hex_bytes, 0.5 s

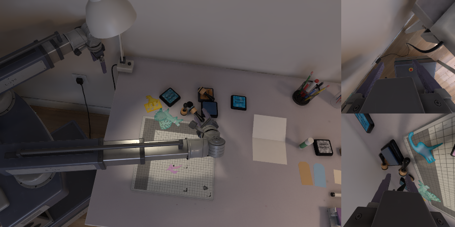R 203 1041 502, -9 60 80, -59 62 -52, 40. L -272 1137 808, 0 100 0, 63 0 -78, 80. Camera 1850, 6 90 44, 100 -7 0

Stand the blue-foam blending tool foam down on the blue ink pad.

836846842800800800800808803856800800800000
